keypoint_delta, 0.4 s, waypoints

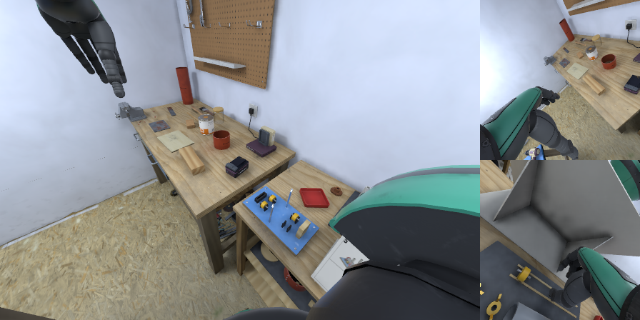R 505 531 227, -10 99 9, -76 -2 -65, 25, tips 15 19 124, 15 74 126, 7 44 74, -10 40 66, -21 39 60. L -241 81 344, 0 100 0, 50 0 -87, 96, tips 15 12 123, 21 -106 124, 4 -106 125, -13 -107 122, -28 -104 102. Base. Head -30 38. Camera 624, 0 62 78, 100 0 0

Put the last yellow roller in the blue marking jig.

R541532459499498510499500510t500500500i500500500m500500500r500500500l501500499 L500500500 E500500
